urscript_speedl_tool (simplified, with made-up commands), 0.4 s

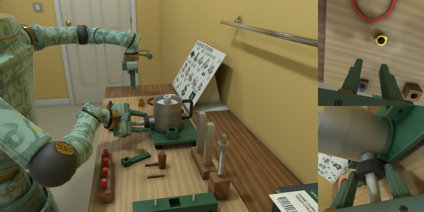R -59 417 820, 76 37 53, 12 73 -68, 47. L -125 371 1112, -1 100 0, 14 0 -99, 30. Base. Camera 485, 0 39 92, 100 1 0

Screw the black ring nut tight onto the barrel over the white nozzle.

right: speedl(in_tool([0.000, 0.001, 0.000, 0.62, 0.01, 0.97]), a=5)
right: rq_move(154)
left: speedl(in_tool([0.000, 0.000, 0.000, 0.00, 0.00, 0.00]), a=5)
left: rq_move(185)
set_base([0.000, 0.000, 0.000])
